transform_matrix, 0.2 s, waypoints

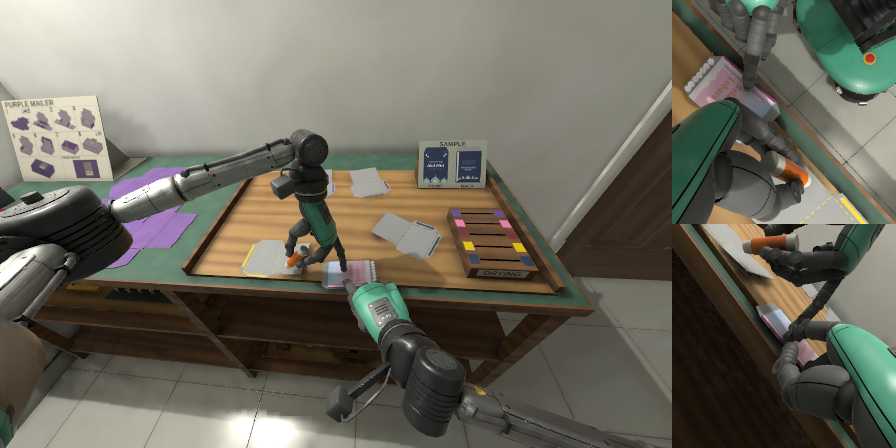R 421 75 755, 38 14 -91, 71 59 39, 0, tips 33 78 95, 29 112 120, 5 40 64, -10 38 59, -22 37 55. L 464 228 825, -22 59 -78, 10 81 58, 12, tips 15 -31 124, 21 -59 127, 4 -58 126, -20 -144 98, -20 -37 55. Base. Head 18 29. Camera 189 28 1204, 69 27 -67, 30 -95 -7
right matrix: -0.596 0.707 0.380 0.421 0.793 0.593 0.141 0.075 -0.126 0.385 -0.914 0.755; gripper: 0.000; thumb: 0.033 0.078 0.095; index: 0.029 0.112 0.120; middle: 0.005 0.040 0.064; ring: -0.010 0.038 0.059; little: -0.022 0.037 0.055
left matrix: -0.970 0.096 -0.223 0.464 -0.056 0.806 0.589 0.228 0.236 0.584 -0.776 0.825; gripper: 0.012; thumb: 0.015 -0.031 0.124; index: 0.021 -0.059 0.127; middle: 0.004 -0.058 0.126; ring: -0.020 -0.144 0.098; little: -0.020 -0.037 0.055
base: 0.000 0.000 0.000
head: 0.315 0.511

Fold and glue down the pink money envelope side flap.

right matrix: -0.597 0.708 0.378 0.424 0.793 0.594 0.138 0.072 -0.126 0.382 -0.915 0.766; index: 0.029 0.109 0.122
left matrix: -0.968 0.093 -0.232 0.464 -0.073 0.783 0.617 0.231 0.239 0.615 -0.752 0.822; gripper: 0.000; thumb: 0.017 -0.043 0.121; index: 0.021 -0.051 0.124; middle: 0.004 -0.053 0.123; ring: -0.022 -0.140 0.102
base: 0.000 0.001 0.000
head: 0.305 0.512
